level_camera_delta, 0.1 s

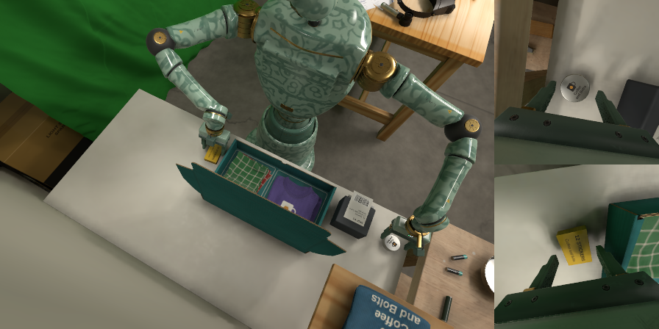R -114 1038 510, -10 98 -18, 93 3 -36, 72. L 559 1037 146, -7 98 -20, -88 4 47, 75. Base. Camera 1864, 2 92 39, 100 -2 0

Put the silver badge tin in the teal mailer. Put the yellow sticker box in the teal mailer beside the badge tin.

R500504500500500500500 L500506500500500500501 B500500500
